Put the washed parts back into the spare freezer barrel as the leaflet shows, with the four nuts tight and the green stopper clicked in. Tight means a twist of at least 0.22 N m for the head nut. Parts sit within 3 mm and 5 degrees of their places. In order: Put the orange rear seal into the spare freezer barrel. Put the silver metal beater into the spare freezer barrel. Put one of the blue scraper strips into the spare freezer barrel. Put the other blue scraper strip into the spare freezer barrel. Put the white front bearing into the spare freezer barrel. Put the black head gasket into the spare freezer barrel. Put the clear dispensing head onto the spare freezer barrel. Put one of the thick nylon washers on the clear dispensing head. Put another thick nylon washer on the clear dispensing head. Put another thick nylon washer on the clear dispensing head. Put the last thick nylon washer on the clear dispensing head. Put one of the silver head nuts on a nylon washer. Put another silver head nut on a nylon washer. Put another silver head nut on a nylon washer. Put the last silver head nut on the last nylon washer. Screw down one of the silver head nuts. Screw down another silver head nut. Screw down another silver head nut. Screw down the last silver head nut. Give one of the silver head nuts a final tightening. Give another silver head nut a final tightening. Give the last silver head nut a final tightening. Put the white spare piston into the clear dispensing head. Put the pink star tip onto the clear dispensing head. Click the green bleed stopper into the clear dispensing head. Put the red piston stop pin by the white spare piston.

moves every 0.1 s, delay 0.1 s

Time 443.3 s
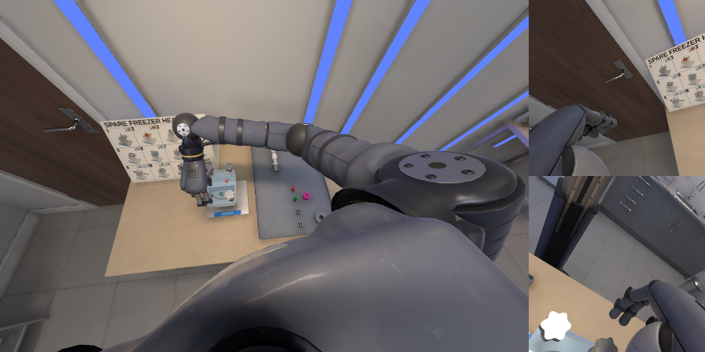C562 R452635309500600500517500401046t515516625i524577625m506577625r490540566l478539559e522589333 L359560261500600500549500413096t515512623i521394624m504394625r487393622l472396602e376569185 E471562

R489511499500469500500e463477498
R494514499500477500500e474488494
R498511500500487500500e486495495
R500504500500495500500
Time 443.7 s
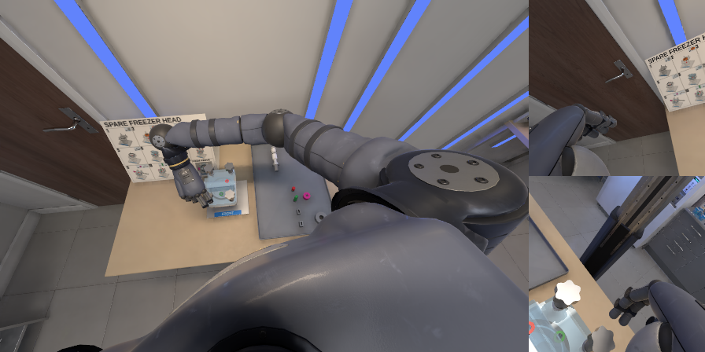C562 R449640309500600500551500414046t515516625i524577625m506577625r490540566l478539559e510582331 L359560261500600500549500413096t515512623i521394624m504394625r487393622l472396602e376569185 E471562

hold
hold
R500506499500499501500
R500512498t500503499i500497500m500497500
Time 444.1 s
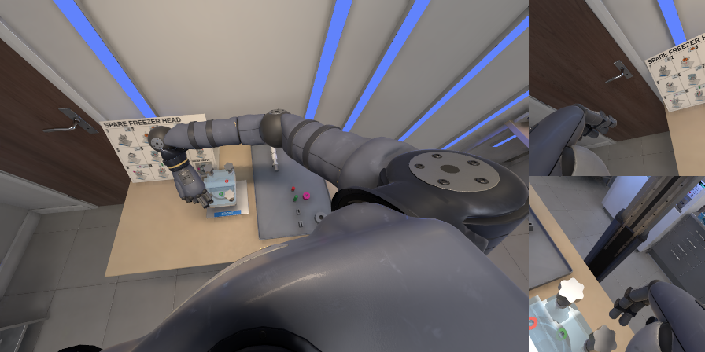C562 R449642308500600500552500415046t515516625i524577625m506577625r490540566l478539559e509582331 L359560261500600500549500413096t515512623i521394624m504394625r487393622l472396602e376569185 E471562

R500513498500499500500t501508499
R500510500t500502500
R500506500t500508499i500497500m500497500r500500499
Rt500498500i500499500m500500501r500500501
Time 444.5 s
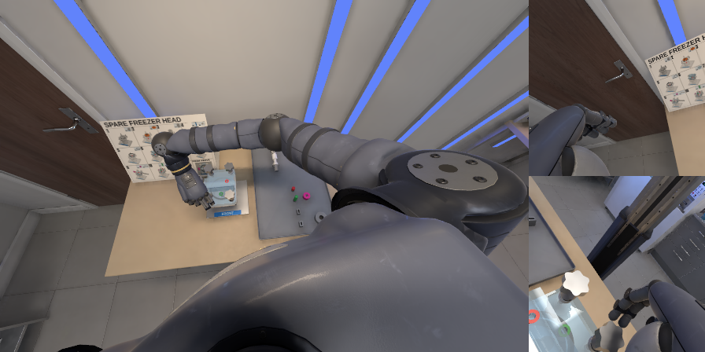C562 R449645308500600500553500415035t515523624i524574625m506573625r490540566l478539559e509584329 L359560261500600500549500413096t515512623i521394624m504394625r487393622l472396602e376569185 E471562

Rt500498500r500500501
Rt500501500i500496500m500497500r500500501
Rt500510500i500488500m500487499
hold
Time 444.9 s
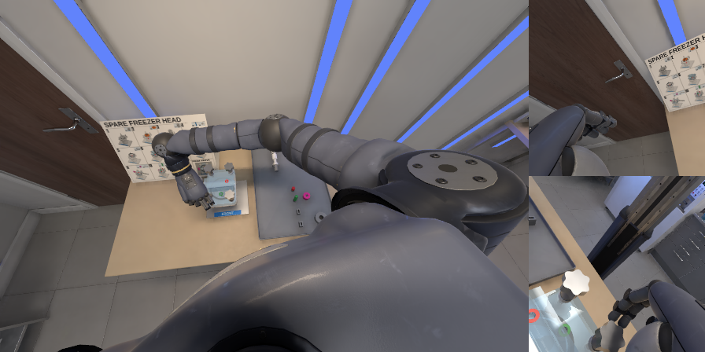C562 R449645308500600500553500415027t515525624i524568626m506567625r490540566l478539559e509584329 L359560261500600500549500413096t515512623i521394624m504394625r487393622l472396602e376569185 E471562

Rt500505500i500496500m500496500
Rt501509497i499497498m500499498r500500498l501500499
Rt502519494i498493497m500495496r500500497l501500497
hold
